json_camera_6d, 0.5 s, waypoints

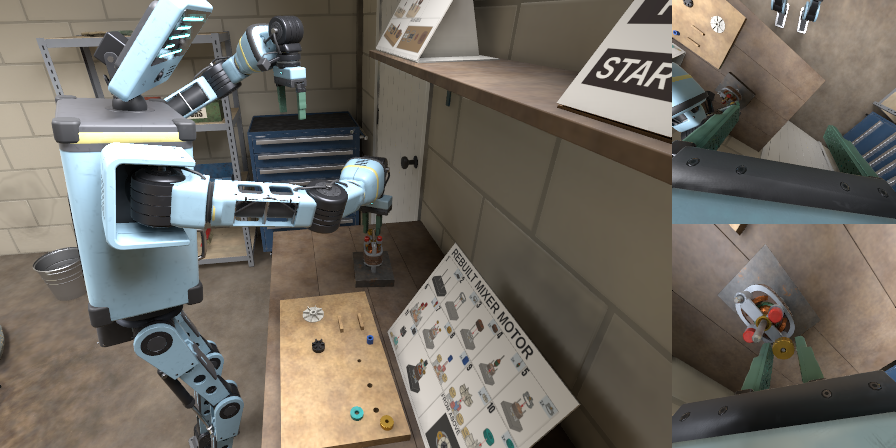R 115 20 1190, 2 88 48, -90 -19 39, 30. L -127 -327 1082, 2 88 48, -54 -39 74, 110. Base. Camera 1547, -2 -88 -48
{"right": {"position": [0.115, 0.020, 1.190], "rotation": [-0.429, 0.443, -0.787, -0.903, -0.190, 0.386], "gripper": 0.030}, "left": {"position": [-0.127, -0.327, 1.082], "rotation": [-0.841, 0.274, -0.466, -0.540, -0.394, 0.744], "gripper": 0.110}, "base": [0.000, 0.000, 0.000]}

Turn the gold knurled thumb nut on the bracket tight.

{"right": {"position": [0.115, 0.020, 1.189], "rotation": [0.683, 0.340, -0.647, -0.731, 0.342, -0.591], "gripper": 0.030}, "left": {"position": [-0.127, -0.327, 1.083], "rotation": [-0.841, 0.276, -0.466, -0.541, -0.393, 0.743], "gripper": 0.110}, "base": [0.000, 0.000, 0.000]}
